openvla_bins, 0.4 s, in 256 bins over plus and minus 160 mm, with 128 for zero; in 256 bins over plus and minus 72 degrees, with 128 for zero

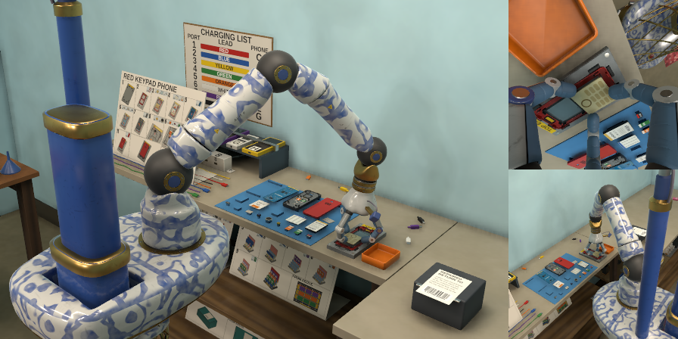R 256 183 1653, -15 91 39, -96 -23 17, 47, tips 0 -33 134, 26 15 132, -27 16 133. Base. Camera 838, 0 -92 -39

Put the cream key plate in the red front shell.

128 125 128 128 128 128 83 128 126 128 128 128 128 127 130 129 128 128 128
